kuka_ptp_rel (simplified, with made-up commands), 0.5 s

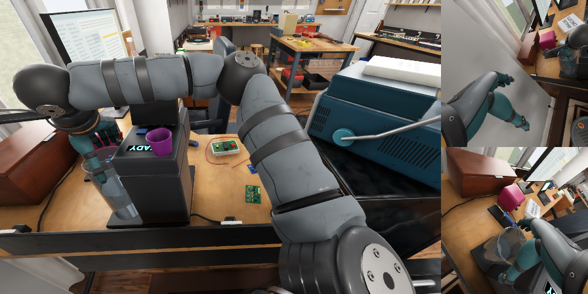R joints 119 28 -103 93 80 -86 82, 516 -100 214, -3 -1 -100, 95 -32 -3, 96, tips 16 -21 118, 21 115 119, 4 115 120, -13 115 117, -27 107 100. L joints 153 38 -85 85 110 -114 52, 333 157 470, -2 0 -100, -100 -3 2, 96, tips 15 12 123, 21 -106 124, 4 -106 125, -13 -107 122, -28 -104 102. Torso joints 593. Camera 112 -63 500, 52 -57 -63, -74 -68 0

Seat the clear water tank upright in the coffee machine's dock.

R: PTP_REL {A1 3.79, A2 -8.87, A3 2.43, A4 -16.63, A5 5.20, A6 -3.35, A7 -9.10}
R: SET_little({little_x -0.4, little_y 1.2, little_z -0.8})
L: PTP_REL {A1 -0.06, A2 0.05, A3 -0.01, A4 0.14, A5 0.00, A6 0.07, A7 0.07}
